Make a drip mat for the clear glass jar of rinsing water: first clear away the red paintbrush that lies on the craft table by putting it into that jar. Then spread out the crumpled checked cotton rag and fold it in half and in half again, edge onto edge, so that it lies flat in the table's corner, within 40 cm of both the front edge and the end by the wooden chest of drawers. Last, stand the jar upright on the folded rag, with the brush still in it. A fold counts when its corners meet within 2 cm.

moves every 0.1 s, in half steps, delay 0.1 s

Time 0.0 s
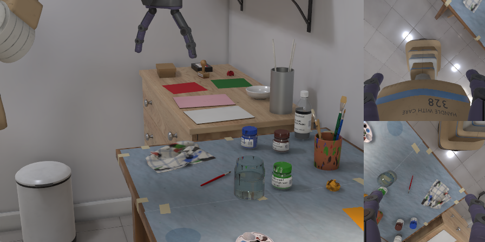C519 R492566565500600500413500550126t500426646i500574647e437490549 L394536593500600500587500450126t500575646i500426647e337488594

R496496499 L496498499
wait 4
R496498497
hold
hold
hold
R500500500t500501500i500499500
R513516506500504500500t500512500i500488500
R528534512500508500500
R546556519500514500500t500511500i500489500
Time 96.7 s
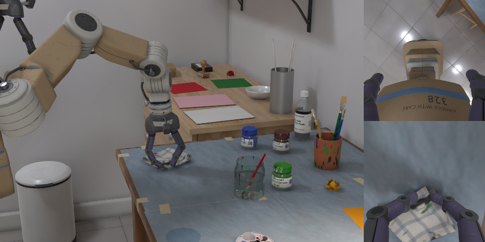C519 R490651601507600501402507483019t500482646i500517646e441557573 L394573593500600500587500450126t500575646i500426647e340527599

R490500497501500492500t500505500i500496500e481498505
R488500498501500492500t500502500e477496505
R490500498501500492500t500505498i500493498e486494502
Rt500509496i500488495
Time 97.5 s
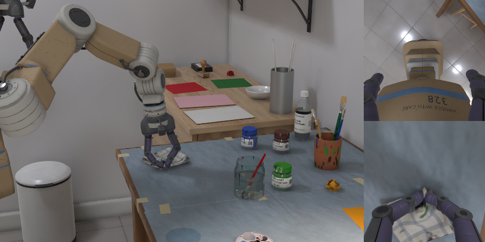C519 R488652600512599502402512483000t500491644i500507644e436554573 L394574593500600500587500450126t500575646i500426647e340527599

R496490499
R494488501
R491490505
R489492506e503494496
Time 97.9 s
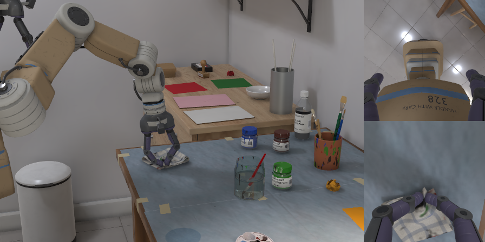C519 R488651601512599502402512483000t500491644i500507644e436553573 L394573593500600500587500450126t500575646i500426647e340527599

R489494508e507494495
R489498508e509498497
hold
hold
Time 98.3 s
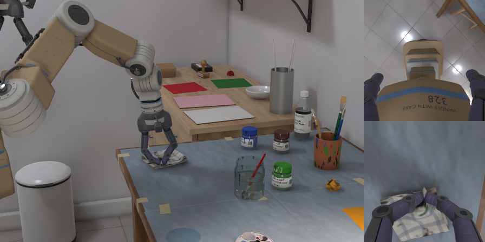C519 R486650602512599502402512483000t500491644i500507644e435552572 L394573593500600500587500450126t500575646i500426647e340527599

hold
R498496500t500506498i500492497
Rt500498500i500501500
Rt500489501i500512502
Rt500486501i500515502
Rt500488501i500515502
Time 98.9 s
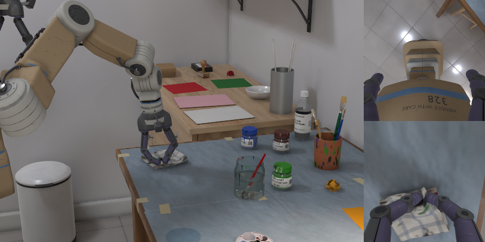C519 R486650603512599502402512483011t500485645i500512645e436552572 L394573593500600500587500450126t500575646i500426647e340527599

Rt500494501i500508501
hold
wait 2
R496494499
R496488497
